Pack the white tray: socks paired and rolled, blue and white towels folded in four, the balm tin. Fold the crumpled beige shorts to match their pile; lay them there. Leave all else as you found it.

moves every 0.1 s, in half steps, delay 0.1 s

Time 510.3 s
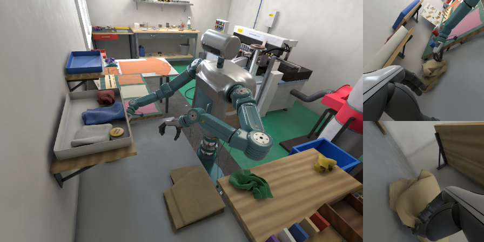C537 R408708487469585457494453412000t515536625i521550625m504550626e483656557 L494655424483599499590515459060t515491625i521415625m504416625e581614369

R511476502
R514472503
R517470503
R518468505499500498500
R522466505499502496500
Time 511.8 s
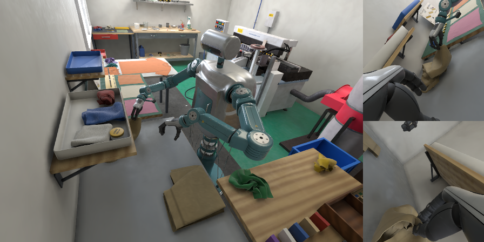C537 R434678491473587459487455412000t515535625i521550625m504550626e490651591 L494655424483599499590515459060t515491625i521415625m504416625e581614369

R564444506501502494500
R541464504
hold
hold
hold
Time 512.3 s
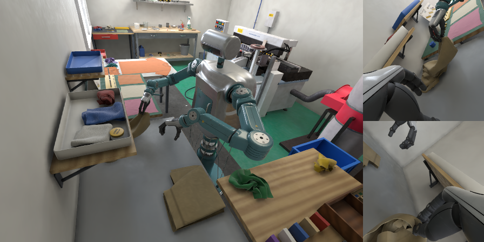C537 R445668492475588460485456412000t515536625i521550625m504550626e491649595 L494656423483599499590515459060t515491625i521415625m504416625e581614369

hold
hold
hold
hold
hold
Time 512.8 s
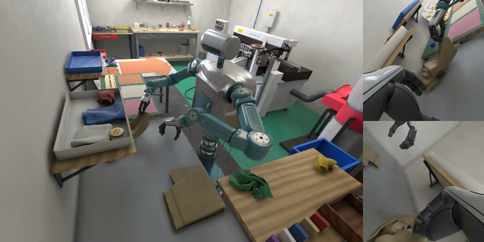C537 R445668492475588460485456412000t515536625i521550625m504550626e491649595 L494656424483599499590515459060t515491625i521415625m504416625e580614369

hold
hold
hold
hold
hold
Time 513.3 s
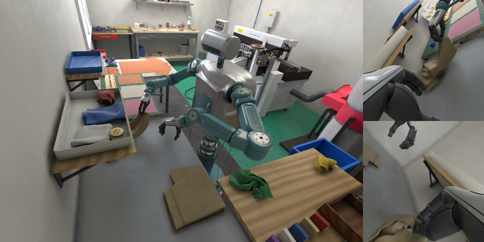C537 R445668492475588460485456412000t515536625i521550625m504550626e491649595 L494655424483599499590515459060t515491625i521415625m504416625e580614369

hold
hold
hold
hold
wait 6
R517474503498500501500
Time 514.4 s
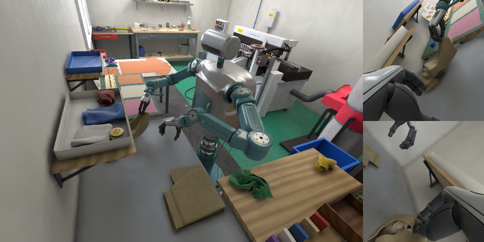C537 R445668492475588460485456412000t515536625i521550625m504550626e491649595 L494656424483599499590515459060t515491625i521415625m504416625e580614369

R530450506496500501500
R537440509493500500500
R538440506493498500500
R535440506493498500500
R535438506493500500500
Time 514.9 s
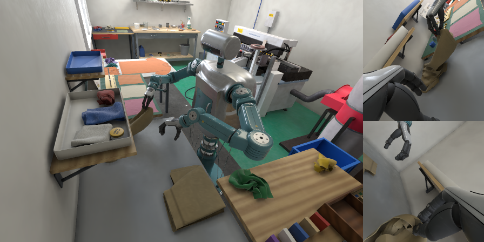C537 R453655493475586456486451414000t515536625i521550626m504550626e492645600 L494655424483599499590515459060t515491625i521415625m504416625e581614369

R533440507493500500500
R532440505494498502500
R529438505496498501500
R528438503493498500500
R527438504493498500500
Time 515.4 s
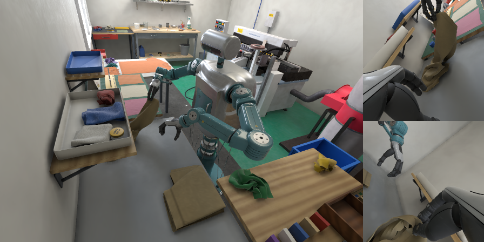C537 R461639495474583451486447417000t515536625i521550626m504550626e491640602 L494656424483599499590515459060t515491625i521415625m504416625e581614369

R524438503493498500500
R520438501493500500500
R517438501493500500500
R516438499493498500500
R513438498493498500500
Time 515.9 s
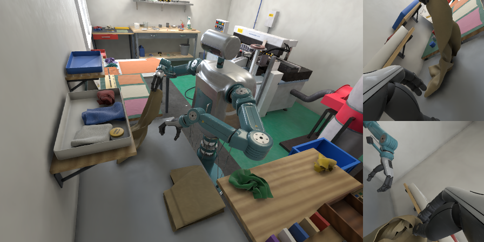C537 R467622495475580445487441420000t515536625i521550626m504551626e487635601 L494656423483599499590515459060t515491625i521415625m504416625e580614369

R509438499494498502500
R506438498494498502500
R508438497494498502500e473484474
R507438496494498502500
R505438497492498503500
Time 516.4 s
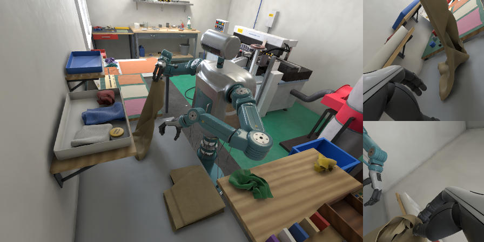C537 R469606494475577441489437423000t515536625i521550626m504551626e480630596 L494655424483599498590515459060t515491625i521415625m504416625e580614369

R507438496492498503500
R505436497492498503500
R507436496494498502500
R507436496494498502500
R507438496494498502500
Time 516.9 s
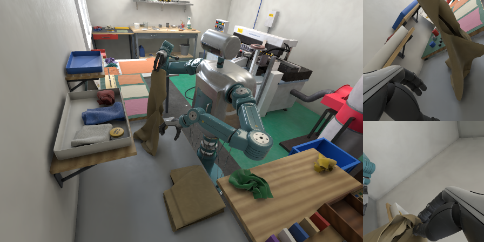C537 R471589493474572436492432427000t515536625i521550626m504551626e473622589 L494656424483599498590515459060t515491625i521415625m504416625e580614369

R505438497491498501500
R505436497492498503500
R504436495492498503500
R504436495494498502500
R504436495494498502500
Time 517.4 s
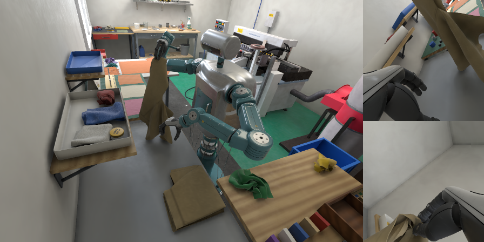C537 R472572491475568431494428431000t515536625i521550626m504551626e468613582 L494656424483599498590515459060t515491625i521415625m504416625e580614369

R506436494492498503500
R504438495492498503500
R503436493492498503500
R503436493492498503500
R504440495494498502500
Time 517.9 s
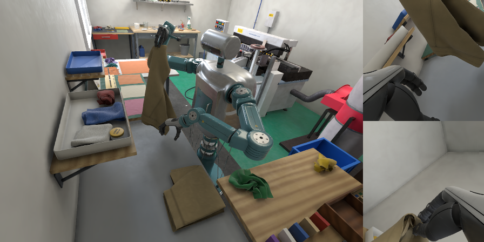C537 R473555490475563427497424435000t515536625i521550626m504551626e465602575 L494656424483599498590515459060t515491625i521415625m504416625e580614369

R502462496496498501500
hold
hold
hold
hold
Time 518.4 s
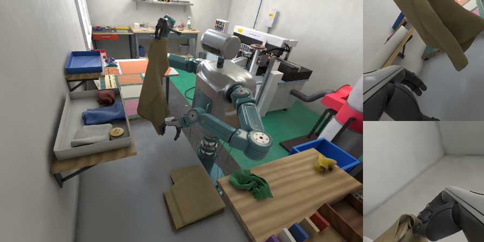C537 R473549489476561425498422437000t515536625i521550626m504551626e465599573 L494656424483599499590515459060t515491625i521415625m504416625e580614369

hold
hold
hold
hold
hold
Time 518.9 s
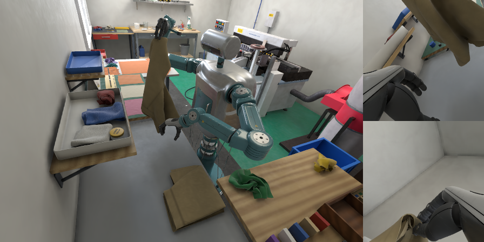C537 R473549489476561425498422437000t515536625i521550626m504551626e465599573 L494656424483599499590515459060t515491625i521415625m504416625e580614369

hold
hold
hold
hold
hold
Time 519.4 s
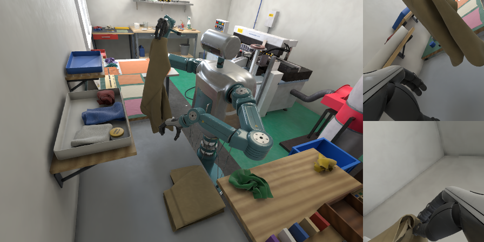C537 R473549489476561425498422437000t515536625i521550626m504551626e465599573 L494656424483599499590515459060t515491625i521415625m504416625e581614369

hold
hold
hold
hold
hold
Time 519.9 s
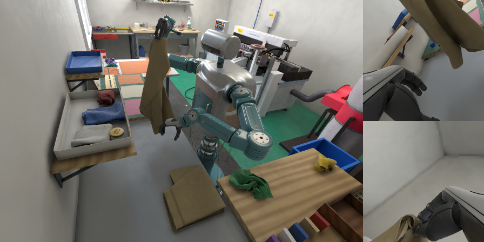C537 R473549489476561425498422437000t515536625i521550626m504551626e465599573 L494656424483599499590515459060t515491625i521415625m504416625e580614369

hold
hold
hold
hold
hold
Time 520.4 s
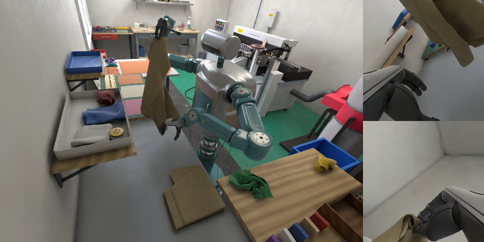C537 R473549489476561425498422437000t515536625i521550626m504551626e465599573 L494656424483599499590515459060t515491625i521415625m504416625e580614369

hold
hold
hold
hold
hold
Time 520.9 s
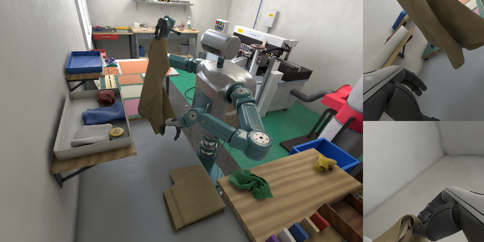C537 R473549489476561425498422437000t515536625i521550626m504551626e465599573 L494656424483599499590515459060t515491625i521415625m504416625e580614369

hold
hold
hold
hold
hold
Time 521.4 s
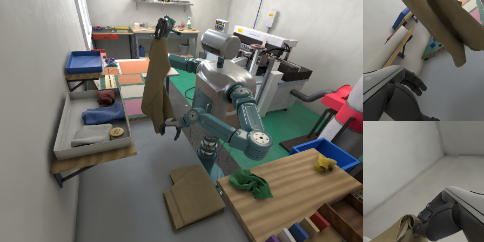C537 R473549489476561425498422437000t515536625i521550626m504551626e465599573 L494656424483599499590515459060t515491625i521415625m504416625e580614369

hold
hold
hold
hold
hold
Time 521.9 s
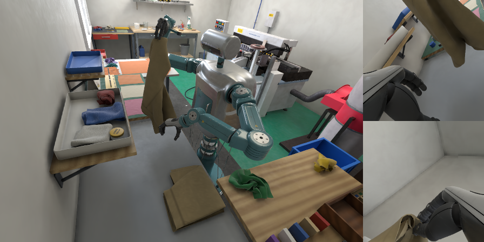C537 R473549489476561425498422437000t515536625i521550626m504551626e465599573 L494656424483599499590515459060t515491625i521415625m504416625e580614369

hold
hold
hold
hold
hold
